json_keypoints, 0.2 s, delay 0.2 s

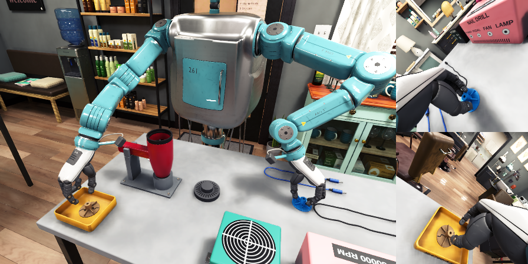R 657 -82 65, 0 1 -100, 100 0 0, 18, tips 16 24 124, 15 70 125, 6 43 74. L 293 459 29, 0 0 -100, -5 -100 0, 24, tips 15 -27 125, 24 -66 125, 6 -66 126. Base. Camera 873 420 518, -75 -44 -48, -51 86 1
{"right": {"points": [656.9, -82.9, 184.7, 637.8, -82.3, 64.7, 675.8, -82.1, 64.7], "thumb": [15.7, 23.7, 124.3], "index": [15.4, 70.3, 125.5], "middle": [6.3, 43.2, 74.0]}, "left": {"points": [293.3, 459.0, 148.5, 292.4, 437.0, 28.5, 294.5, 481.2, 28.5], "thumb": [15.3, -27.0, 124.7], "index": [23.5, -66.1, 125.1], "middle": [6.3, -66.3, 125.6]}, "base": [0.0, 0.0, 0.000]}

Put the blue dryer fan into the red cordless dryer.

{"right": {"points": [651.1, -82.8, 222.0, 635.9, -82.7, 102.0, 665.6, -82.3, 101.9], "thumb": [15.7, 27.7, 123.8], "index": [15.9, 65.8, 124.9], "middle": [6.2, 43.4, 73.9]}, "left": {"points": [293.3, 459.1, 148.6, 292.6, 442.7, 28.6, 294.2, 475.6, 28.7], "thumb": [15.3, -33.0, 124.7], "index": [23.6, -62.2, 126.1], "middle": [6.3, -60.4, 125.6]}, "base": [-0.1, -0.1, 0.000]}
